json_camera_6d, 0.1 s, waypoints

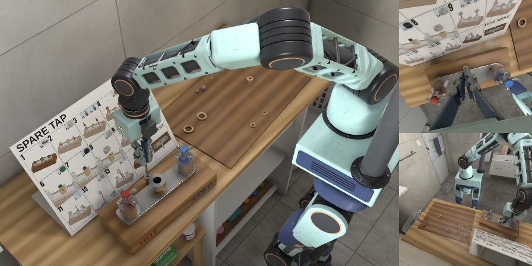R -145 63 1192, 1 65 76, 71 -54 45, 4. Base. Camera 1126, -1 -65 -76
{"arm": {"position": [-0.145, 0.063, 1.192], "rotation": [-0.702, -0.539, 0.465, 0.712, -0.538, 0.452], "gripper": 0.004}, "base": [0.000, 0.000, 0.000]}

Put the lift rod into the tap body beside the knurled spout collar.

{"arm": {"position": [-0.145, 0.065, 1.195], "rotation": [-0.706, -0.539, 0.459, 0.708, -0.546, 0.448], "gripper": 0.000}, "base": [0.000, 0.001, 0.000]}
